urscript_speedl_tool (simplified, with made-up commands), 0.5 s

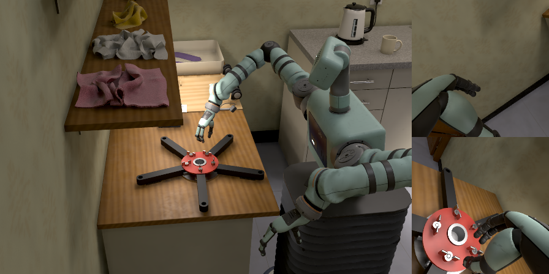R -2 991 1558, 0 100 0, -69 -1 -72, 32, tips 13 17 104, 20 62 105, 5 61 105. L 185 811 781, 0 100 0, 96 0 28, 81, tips 13 10 103, 18 -89 104, 3 -90 105. Base. Camera 1123, 0 54 84, 100 0 0

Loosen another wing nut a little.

right: speedl(in_tool([-0.003, 0.031, 0.017, 0.00, -0.01, 0.36]), a=5)
right: rq_move(154)
right: set_thumb([0.000, 0.000, 0.000])
right: set_index([0.000, 0.000, 0.000])
right: set_middle([0.000, 0.000, 0.000])
left: speedl(in_tool([0.000, 0.000, 0.000, 0.00, 0.00, 0.00]), a=5)
left: rq_move(0)
left: set_thumb([0.000, 0.000, 0.000])
left: set_index([0.000, 0.000, 0.000])
left: set_middle([0.000, 0.000, 0.000])
set_base([0.000, 0.000, 0.000])
